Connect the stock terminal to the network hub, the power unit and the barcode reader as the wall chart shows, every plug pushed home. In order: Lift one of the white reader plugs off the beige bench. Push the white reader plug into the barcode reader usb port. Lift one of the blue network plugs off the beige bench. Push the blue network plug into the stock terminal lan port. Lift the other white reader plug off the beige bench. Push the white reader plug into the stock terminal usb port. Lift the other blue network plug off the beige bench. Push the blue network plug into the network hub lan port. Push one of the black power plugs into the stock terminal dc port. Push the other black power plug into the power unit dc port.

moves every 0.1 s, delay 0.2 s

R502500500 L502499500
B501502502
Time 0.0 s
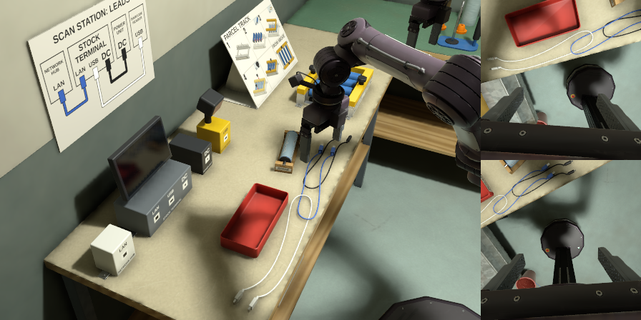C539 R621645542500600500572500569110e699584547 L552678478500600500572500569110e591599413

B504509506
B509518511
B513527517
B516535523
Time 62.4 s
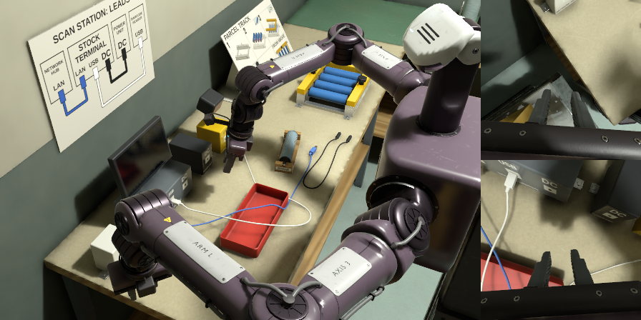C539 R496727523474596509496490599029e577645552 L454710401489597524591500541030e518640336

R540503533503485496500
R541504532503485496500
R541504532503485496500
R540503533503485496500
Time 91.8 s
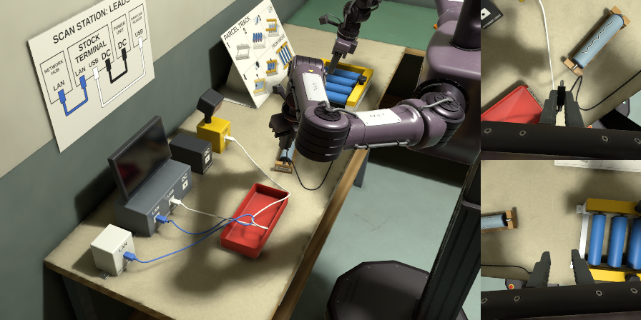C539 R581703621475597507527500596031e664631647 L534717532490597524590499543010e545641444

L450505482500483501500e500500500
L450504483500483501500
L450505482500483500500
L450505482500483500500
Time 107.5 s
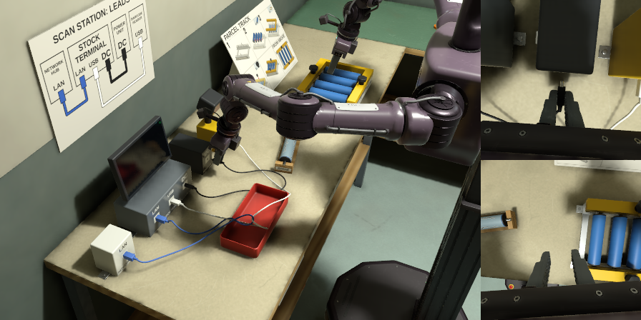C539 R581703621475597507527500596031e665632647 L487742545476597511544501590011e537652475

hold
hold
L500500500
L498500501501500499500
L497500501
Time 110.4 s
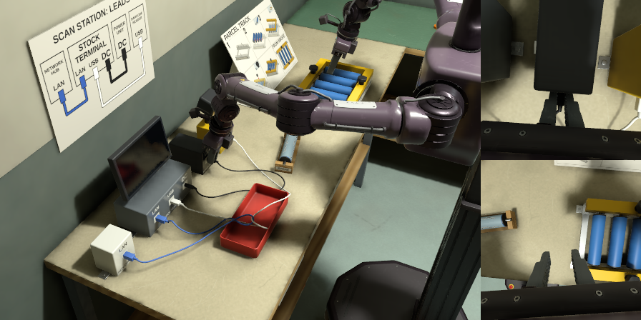C539 R580703621475597507527500596031e664632647 L482743547479597510543500590011e538654482

hold
hold
hold
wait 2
L502497499
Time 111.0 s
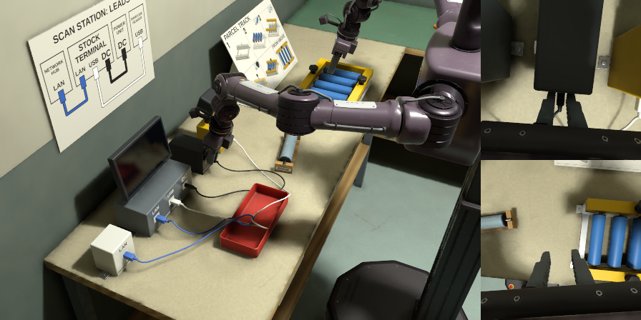C539 R581703621475597507527500596031e665632647 L482742548479597510543500590028e538654482

L503488498501500502500
L505476497
L508465495501500501500
L511459494
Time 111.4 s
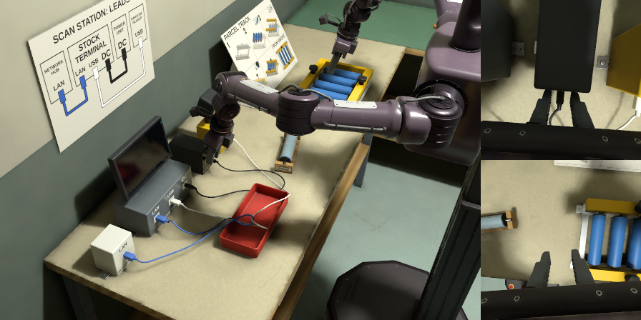C539 R581703621475597507527500596031e665632647 L482740548478597511544500590028e538653480

L516459491
L520460489e504474485
L524463487e507466484
L527467486e509466484
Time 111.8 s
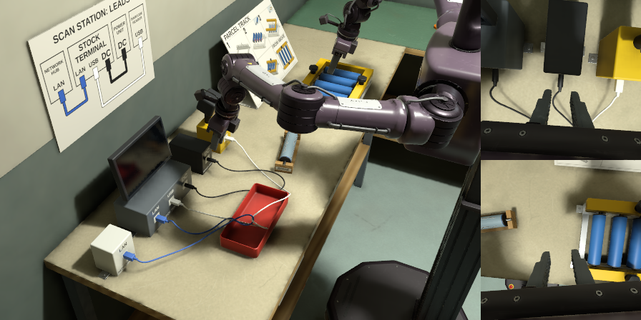C539 R581703621475597507527500596031e665632647 L487724545477597512544500590028e538645472

L525474488e509473487
L518482490e506484492
L509491494
hold
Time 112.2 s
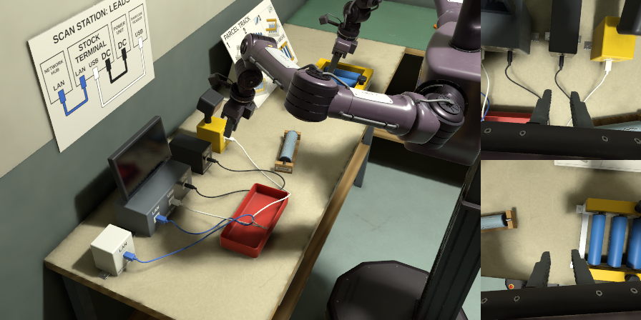C539 R581703621475597507527500596031e664632647 L498709540476596512544500590028e542631464

hold
hold
hold
hold
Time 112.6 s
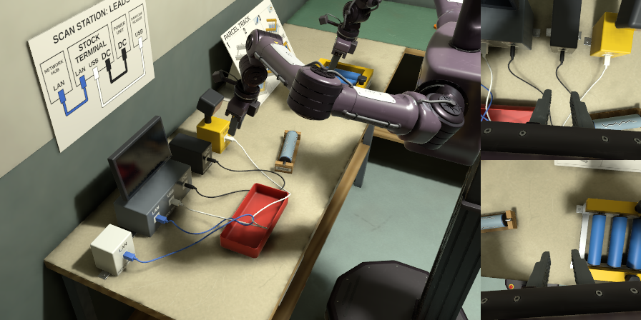C539 R580703621475597507527500596031e664632647 L500707539477597512543500590028e543630463

hold
hold
hold
hold
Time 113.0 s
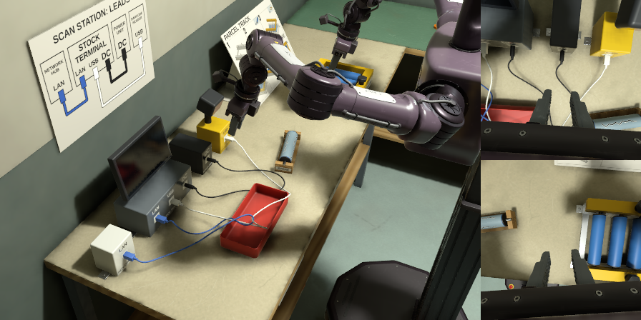C539 R581703621475597507527500596031e664632647 L500707539477597512543500590028e543630463

hold
hold
hold
hold
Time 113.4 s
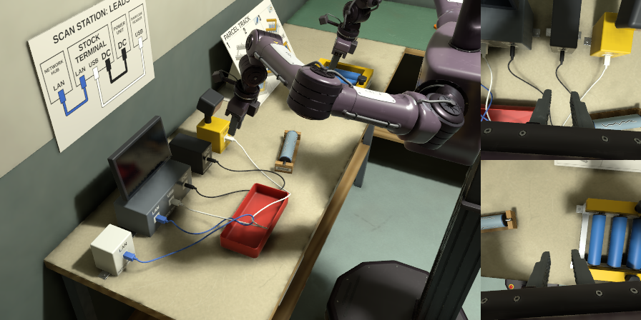C539 R581703621475597507527500596031e664632647 L500707539477597512544500590028e543630463

hold
hold
hold
hold
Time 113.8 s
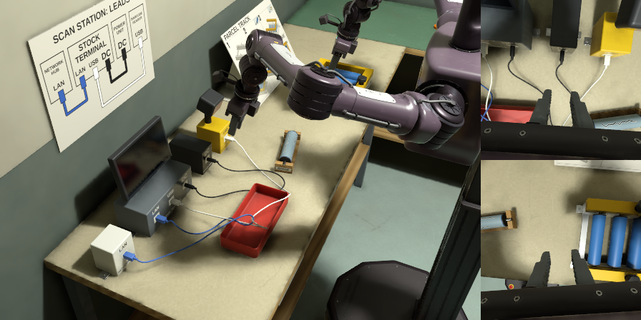C539 R581703621475597507527500596031e664632647 L500707539477597512544500590028e543630463

done
